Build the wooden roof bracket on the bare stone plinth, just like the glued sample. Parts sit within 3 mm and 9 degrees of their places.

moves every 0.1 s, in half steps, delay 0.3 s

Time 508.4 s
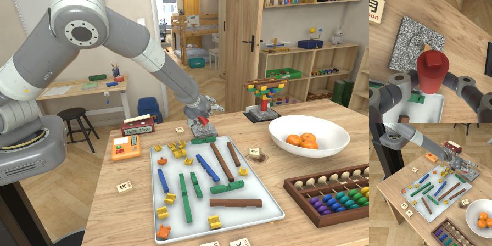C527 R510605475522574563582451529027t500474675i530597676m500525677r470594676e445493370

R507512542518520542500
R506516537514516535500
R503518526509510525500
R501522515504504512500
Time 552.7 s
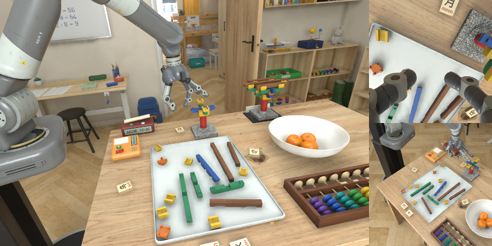C527 R484584463505600502581495559038t500468676i530625657m500530678r470625657e423468400

R449572421499470503500e500500462
R454570427500474500500e506504465
R461564439500482500500
R469556455498488501500
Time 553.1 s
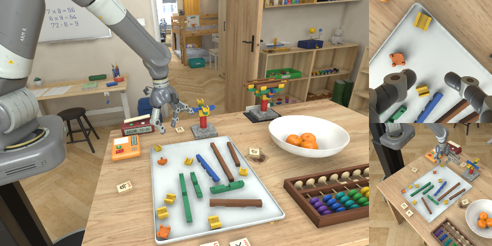C527 R471600443503600503563495578038t500468676i530625657m500530678r470625657e417464390

R481546469498492501500
R491534482500494500500
R496520493
R499506498
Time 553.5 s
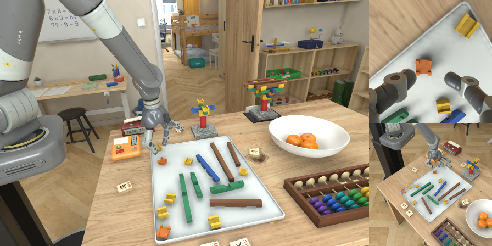C527 R463613431502600504552496586038t500468676i530625657m500530678r470625657e420465385

hold
hold
R498514501
R499528503
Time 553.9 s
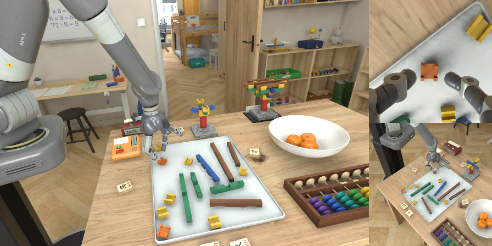C527 R462617430502600504550495587038t500468676i530625657m500530678r470625657e422467385

R501534502498500501500
R500534500
R500528500
R500518500
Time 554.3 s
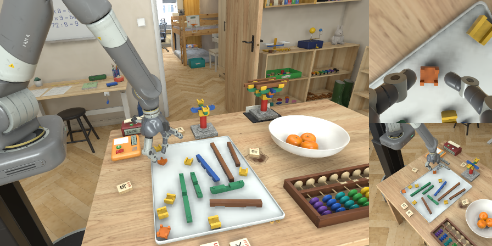C527 R462621430502600504550496586038t500468676i530625657m500530678r470625657e425469386

R500508500
hold
R500500500
Rt500504500m500495500
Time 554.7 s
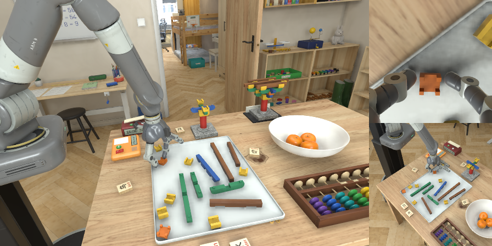C527 R462626430502600503550496586038t500468676i530625657m500530678r470625657e429472389

Rt500505500
Rt500505500m500495500
Rt500505500m500494500
Rt500505500m500495500
Rt500502500m500499500
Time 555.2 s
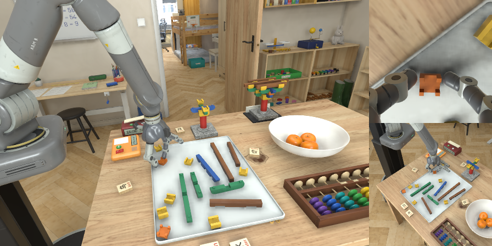C527 R462626430502600503550496586033t500470676i530625657m500527678r470625657e429472389

Rt500507498i500498502m500490496r500497502
Rt500513495i500493506m500480492r500493506
Rt500517493m500474489r500493506
Ri500492506r500492506
Rt500517494i500492506m500474489r500492506
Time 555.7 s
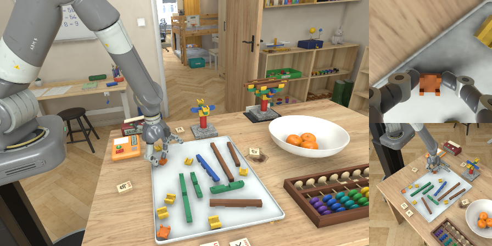C527 R462626430502600503550496586027t500474676i530625657m500524678r470624657e429472389

Rt500517494i500492506m500473489r500492506
Ri500492505m500472489r500492505
R500496500i500492505r500492505
R500480500i500492505r500492505
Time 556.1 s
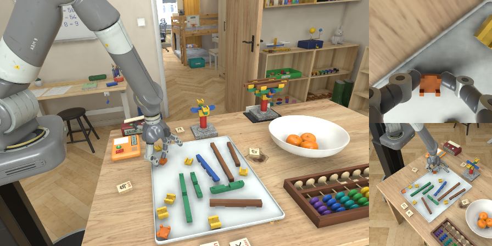C527 R462627430502600503550496586024t500475675i530616664m500522678r470615665e429472389

R501460502i500492505r500492505
R508436514500496500500i500492505r500492505
R518420529500488500500
R532416551500480500500
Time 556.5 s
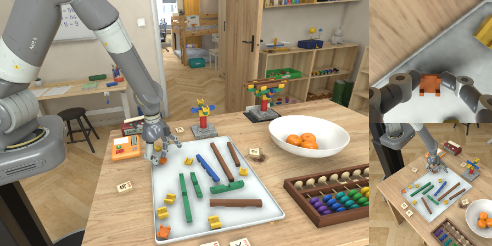C527 R462625430502600503550496586024t500475675i530606671m500522678r470606671e428471388

R542420570501474502500e496500497
R549426583499470503500t500516494m500474489e516512505
R552430585498466501500
R553434590500464500500
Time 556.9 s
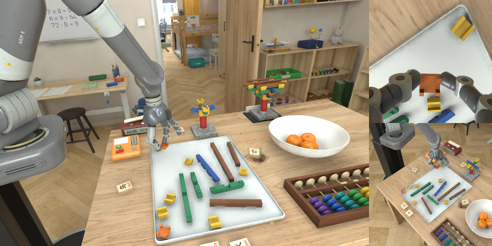C527 R466608437503600503542496591024t500475675i530599675m500522678r470598675e420465386

R555438591500464500500
R556444592500464500500
R557450594502466499500
R554464592502470499500
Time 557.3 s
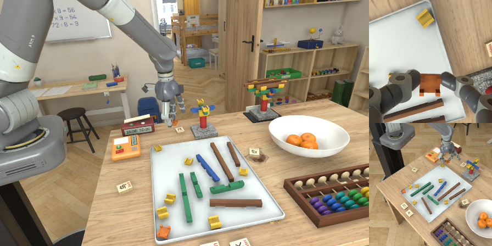C527 R477592455501600503518497598024t500475675i530598675m500522678r470598676e424469389

R550482585500476500500
R543504572500482500500
R534520555501488497500
R519526531501494497500
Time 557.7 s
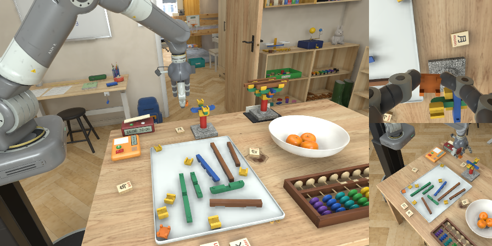C527 R490581476500600504492496600024t500475675i530598675m500522678r470598676e434477400

R508524511
R504516503
hold
R500500500502500499500
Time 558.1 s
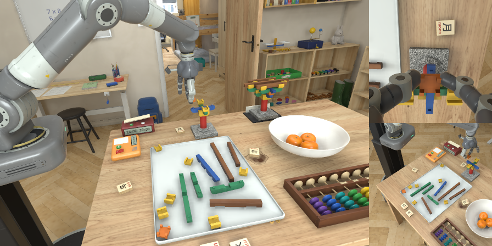C527 R497584488499600503482497598024t500475675i530598675m500522678r470598676e441487410

hold
hold
R500508500
R501516502501498497500
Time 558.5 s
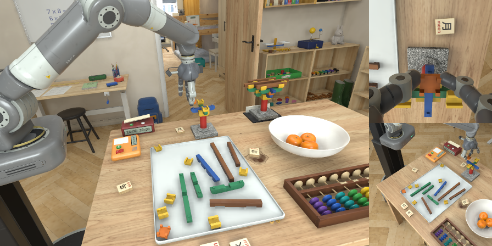C527 R497586489499600504482496598024t500475675i530598675m500522678r470598676e441488410

R501520502e509510495
R500518500
R500514500
R500510500
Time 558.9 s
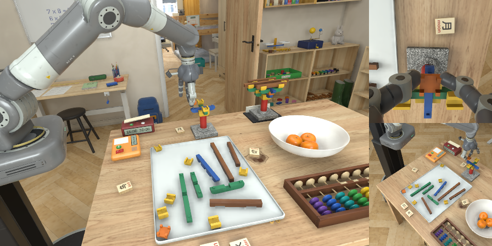C527 R498588489500600504481496598024t500475675i530598675m500522678r470598676e442488410

R500508500
R500506500
hold
hold
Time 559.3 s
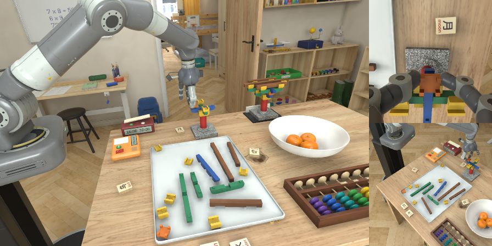C527 R498591489501600504481496598024t500475675i530598675m500522678r470598676e443490410

hold
hold
R499502498t500508497m500486495
R499504498t500501500m500499500
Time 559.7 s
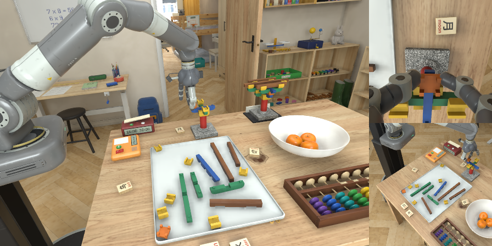C527 R498592489501600504481496598024t500475675i530598675m500522678r470598676e443490410

Rt500498500m500501500
Rt500497500m500503500
R500500500t500497500m500503500
hold
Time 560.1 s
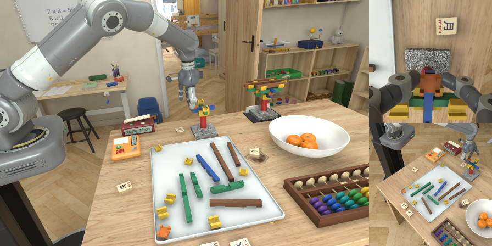C527 R498593489501600504481496598025t500475675i530598675m500523678r470598676e443490410

Ri500505497m500502500r500505497
Rt500499500i500514491r500515491
R500496500t500499500i500516490r500516490
R500478500i500516489m500501500r500516490
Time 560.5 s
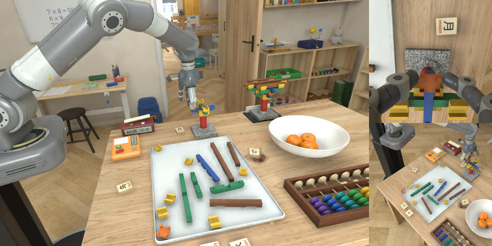C527 R498593489501600504481496598031t500472676i530598675m500526678r470598676e443491410

R499456494501502502500t500499500i500514489r500513490
R495440466i500510492r500511491
R489438433498504501500i500507494
R485456399498508501500
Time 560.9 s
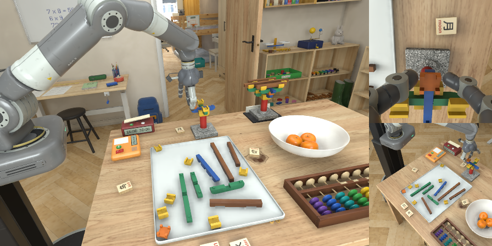C527 R498591489501600505481496598033t500471676i530613666m500527678r470613666e443490409

R481480379500510500500t500498500m500501500
R480500370499510503500i500501499r500501499e457454416
R480510370499512503500e459464424
R481518372499512503500m500501500
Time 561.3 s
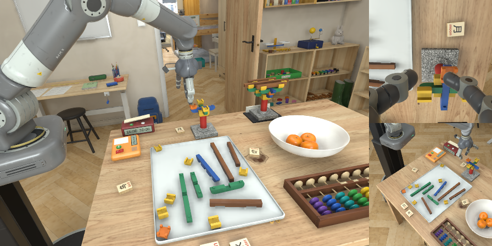C527 R496579475501600504485496599034t500470676i530624658m500528678r470624658e436479399

R479522373499512503500
R480528374499514503500
R482534373498514501500
R482538373498514501500
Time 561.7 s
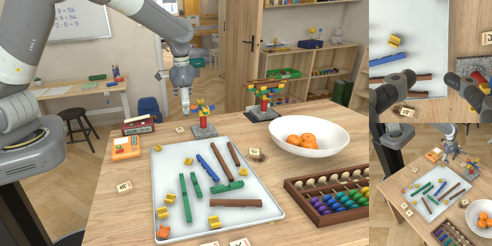C527 R491581446501600505493495600037t500469676i530624657m500529678r470624657e425469382

R481538376499514503500
R481540376499514503500e475500454
R481542376498514501500e477502453
R480542377498514501500e480504454
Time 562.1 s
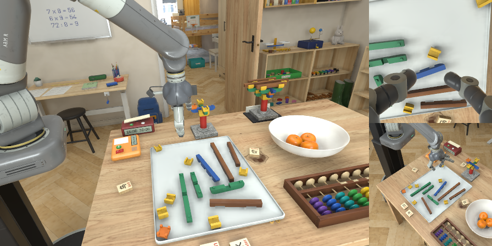C527 R487588418501600505504495600038t500469676i530624657m500529678r470624657e416465371

R481540379498514501500
R482540378498512501500
R482540378500510500500
R481540383500510500500
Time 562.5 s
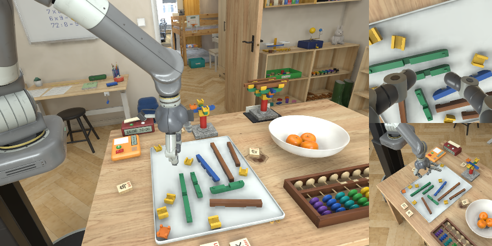C527 R483597390500600505515495599038t500469676i530624657m500529678r470624657e411465361

R483540391497510499500
R487540412497506499500
R491538432498504501500
R495534457
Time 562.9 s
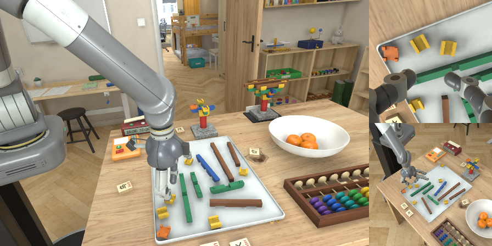C527 R478606363500600505523495597038t500469676i530624657m500529678r470624657e408469350

R495528478497502499500
R498516492
hold
R500500500500500500500
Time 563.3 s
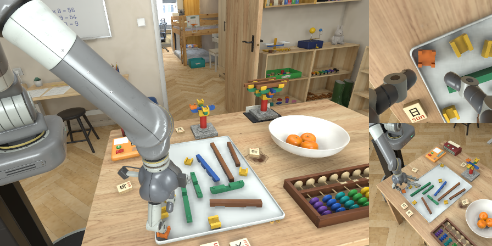C527 R476615347500600505526496596038t500468676i530624657m500529678r470624657e409474342

hold
hold
R502510504
R503524505499498498500e510514488
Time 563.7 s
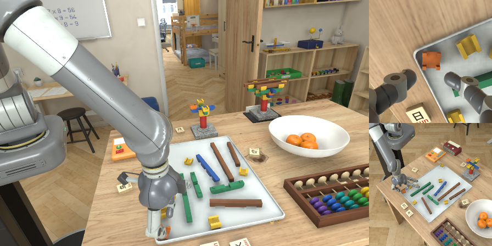C527 R476617346500600504527496596038t500468676i530624657m500529678r470624657e409475342

R502530504e512518484
R498528501t500504500m500495499e515516490
R498522501t500510500m500494500e513512495
R500516500t500506500e510508497
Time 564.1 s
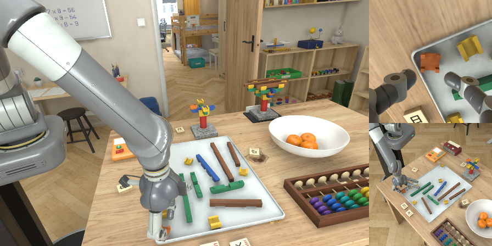C527 R476621347501600503526496596038t500468676i530624657m500529678r470624657e411476341

R500508500t500505500m500495500e504504500
R500502500t500501500m500498499e501502502
Rt500507498i500497503m500488496r500497503
Rt500513495i500494505m500478491r500493506
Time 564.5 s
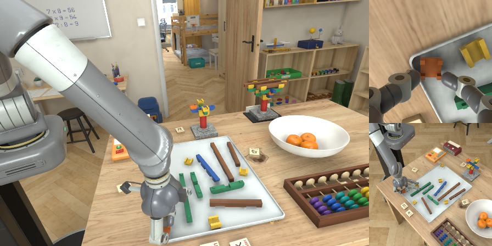C527 R476625347501600504526496596028t500474676i530624657m500525679r470624657e413479339

Rt500518493i500493506m500472489
Ri500492506m500474489r500492506
R500496500t500518493i500492506r500492506
R500478500i500492506r500492506
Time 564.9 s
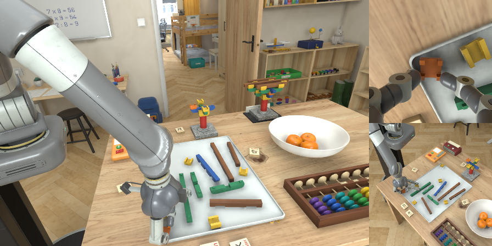C527 R476625347501600503526496596024t500475676i530621660m500523677r470621661e413479339

R500456504i500492505r500492505
R507434521502504499500i500492505r500492505
R514420543501508502500i500492505r500492505
R524428574501514502500i500492505r500492505
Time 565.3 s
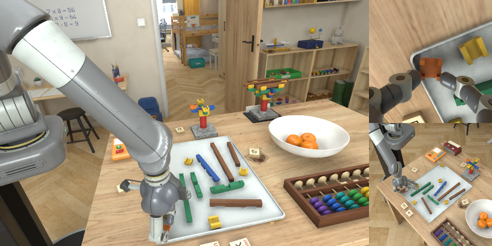C527 R476622347501600503526496596024t500476675i530612667m500522677r470612667e412478340

R534444602501520502500i500492505r500492504
R539458615501522502500i500493504r500495502
R540462617500524500500
R540464617500526500500r500496502
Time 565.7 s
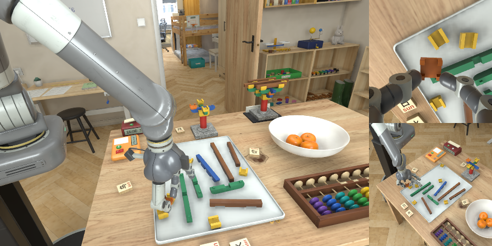C527 R480606359502600504534496594024t500476675i530602673m500522677r470602673e407470348

R540466617500526500500
R540466617501528502500
R538466618501530502500
R538466618502532499500e532508547
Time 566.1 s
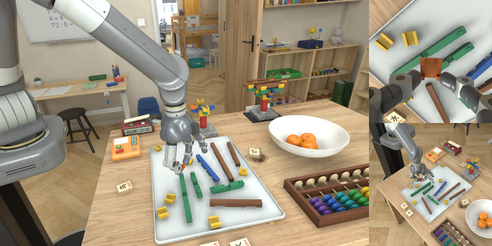C527 R489597386502600503552497585024t500476675i530597676m500522677r470597675e413466362

R540466617502532499500
R539466615500530500500
R538468618500530500500
R539470620502532499500
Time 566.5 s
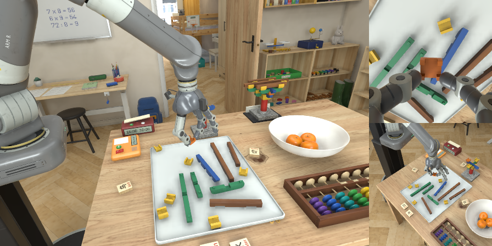C527 R498590412502600503571497570024t500476675i530597676m500522677r470595677e420467374

R540472617502530499500
R540478617499528498500
R539482620499528498500
R540488621501526497500
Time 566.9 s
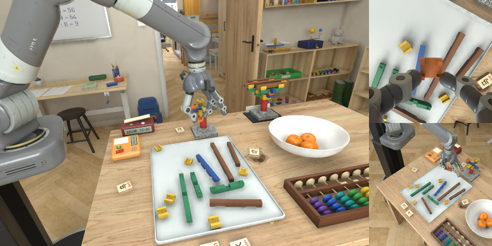C527 R507583438502600502586497551024t500476675i530597676m500522677r470594677e428472387

R541494619502524499500e541562576
R539500615502520499500e538570579
R536506605501516497500e528574582
R529512589501512497500
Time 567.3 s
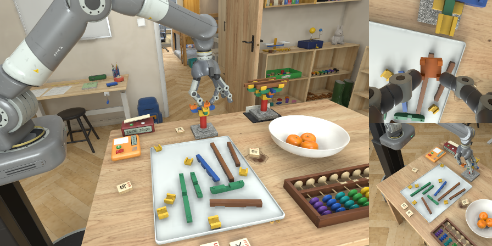C527 R516579465502600501595498531024t500476675i530597676m500522677r470594677e437481405

R523518569501510497500
R515524542
R509524520502502499500
R504514507
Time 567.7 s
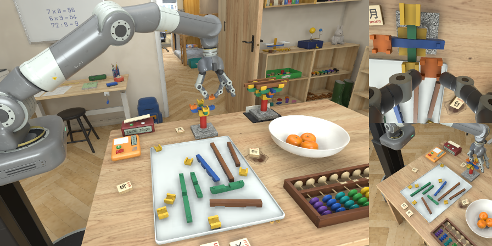C527 R523581487502600501598498519024t500476675i530597676m500522677r470594677e444499423

hold
hold
hold
R501508497
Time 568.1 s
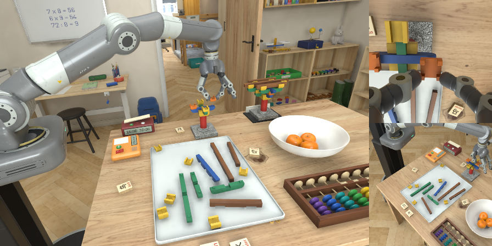C527 R525585492502600501599497517024t500476675i530597676m500522677r470594677e446506429

R501516497498498501500
R499520498
R499518498499500503500
R499512498
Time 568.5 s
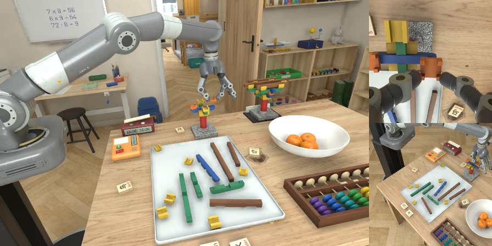C527 R525586491503600501598497517024t500476675i530597676m500522677r470594677e446506429

R500508500
R500506500
R500506500
hold
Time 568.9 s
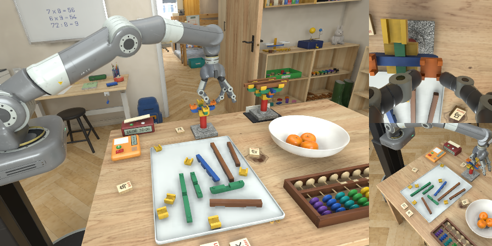C527 R524590491501600500598499518024t500476675i530597676m500522677r470594677e447508430

hold
hold
R500502500t500509497m500487496
R500504500498498501500t500499500m500499500
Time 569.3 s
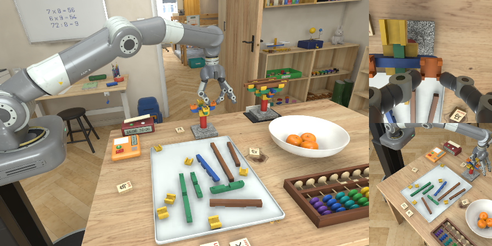C527 R524591491501600500598499518024t500476675i530597676m500522677r470594677e447509430

R500504500t500498500m500501500
Rt500497500m500502500
Rt500497500m500502500
hold
hold
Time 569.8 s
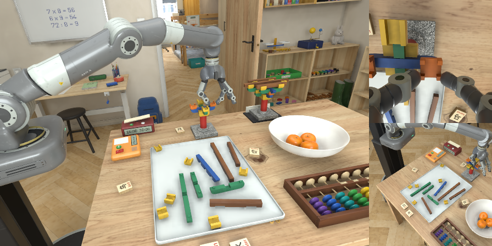C527 R524591491501600500598499518027t500474676i530597676m500524678r470594677e447510430

Rt500499500i500513492m500502500r500515492
R499496498t500499500i500517490r500520488
R499478498i500516490r500521487
R499456494t500499500i500516489r500516489
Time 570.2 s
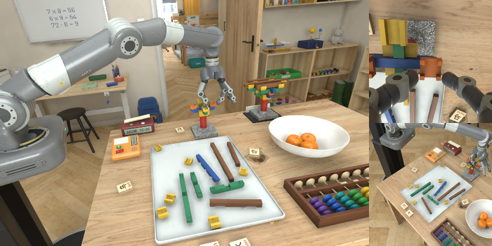C527 R524591491501600500598499518031t500471676i530597676m500526678r470595677e447510430

R488444465i500512491r500512491
R478444433t500504500i500510492m500496500r500508493
R469464412502502499500m500495500
R465488405t500505500
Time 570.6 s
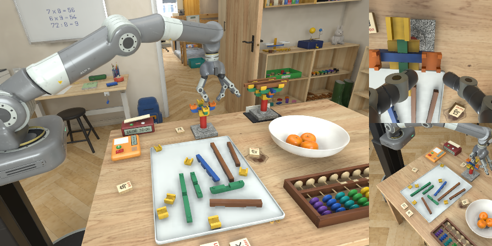C527 R524585490501600500598499519034t500470676i530618663m500528678r470619662e446508430

R464506399500502500500t500504499i500500499m500494498r500502498e471430416
R463516388t500502500i500500499m500499500r500504496
R459526381500502500500t500503499i500499500m500494498r500503497
R457534382t500499501i500502499m500502501r500505496
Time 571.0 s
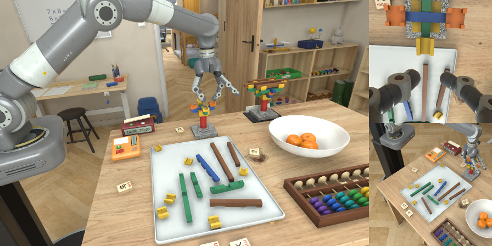C527 R517579470502600500598498518026t500474676i530624657m500523678r470620661e440488414

R458540384500502500500t500500501r500503497
R459546386m500503501
R459548386500502500500r500505496
R460548387499502498500r500505496e474482448
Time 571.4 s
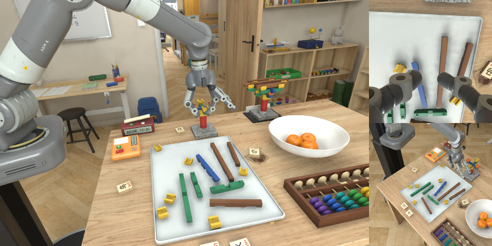C527 R508586444504600501599496516021t500476675i530625657m500520677r470620661e432475397

R460550387499502498500
R462550387500502500500r500503497
R462550391500502500500
R465548396r500501499
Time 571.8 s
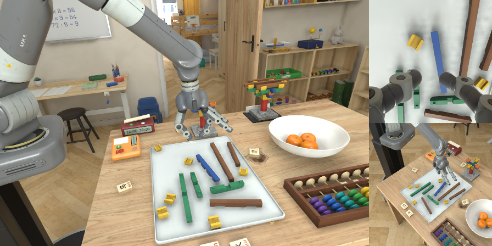C527 R499597419505600501599495515023t500476676i530625657m500522678r470623659e425469384

R469546412500502500500
R474544430
R483540450
R489534472
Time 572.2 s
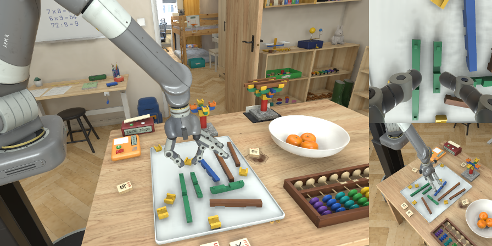C527 R491608395506600501599494514023t500476676i530625657m500522678r470624657e421468374

R495524487
hold
hold
R500498500499500498500
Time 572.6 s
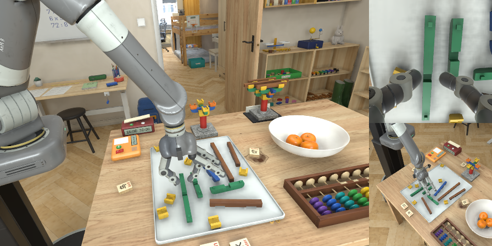C527 R487616385505600501599494513023t500476676i530625657m500522678r470625657e423470369

hold
hold
R500512500
R498526501
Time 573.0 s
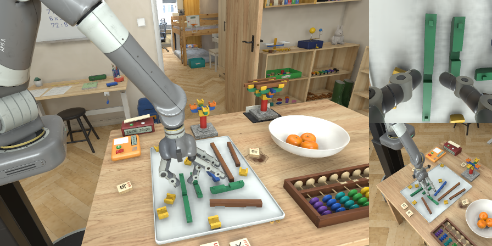C527 R487617385506600501599494513023t500476676i530625657m500522678r470625657e423471369

R498532501
R500530500t500505499m500496500
R499524498t500506499
R500516500m500496500
